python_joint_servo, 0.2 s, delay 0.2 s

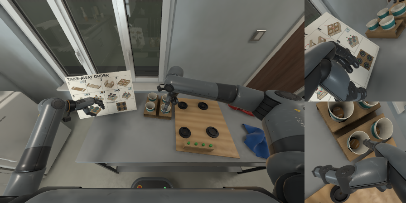R joints 65 52 -69 107 77 -94 54, 497 -129 158, -61 -25 -75, 76 10 -65, 61, tips 83 15 105, 34 145 95, 6 40 64, -13 38 59. L joints -5 37 14 114 72 -72 -32, 508 341 134, 13 -21 -97, -77 60 -23, 44, tips 17 -17 124, 26 -77 124, 6 -77 124, -15 -77 121. Torso joints 742. Base. Head 0 49. Camera 128 0 654, 66 0 -75, 0 -100 0
right.servo_j([1.136, 0.907, -1.207, 1.863, 1.350, -1.633, 0.934])
right.gripper.move(0.061)
right.move_thumb(0.083, 0.015, 0.105)
right.move_index(0.034, 0.145, 0.095)
right.move_middle(0.006, 0.040, 0.064)
right.move_ring(-0.013, 0.038, 0.059)
left.servo_j([-0.089, 0.650, 0.239, 1.992, 1.262, -1.257, -0.562])
left.gripper.move(0.044)
left.move_thumb(0.017, -0.017, 0.124)
left.move_index(0.026, -0.077, 0.124)
left.move_middle(0.006, -0.077, 0.124)
left.move_ring(-0.015, -0.077, 0.121)
torso.move(0.742)
base.move(0.000, 0.000, 0.000)
head.move(0.001, 0.849)

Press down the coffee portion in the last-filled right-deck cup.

right.servo_j([1.140, 0.882, -1.199, 1.861, 1.386, -1.650, 1.216])
right.move_index(0.033, 0.146, 0.093)
right.move_middle(0.006, 0.040, 0.065)
left.servo_j([-0.088, 0.651, 0.240, 1.994, 1.263, -1.258, -0.560])
left.move_index(0.027, -0.077, 0.124)
torso.move(0.741)
head.move(-0.001, 0.850)
